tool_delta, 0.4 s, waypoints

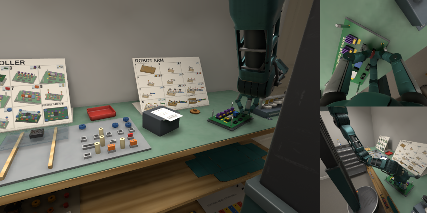R 419 322 784, 3 99 15, 61 10 -79, 1, tips 0 -13 152, 6 3 149, -5 3 149. Base. Camera 365, 1 36 93, 100 -3 0

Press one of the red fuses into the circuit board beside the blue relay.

R498501511500500500513t500523486i480488484m519486483 B500500500
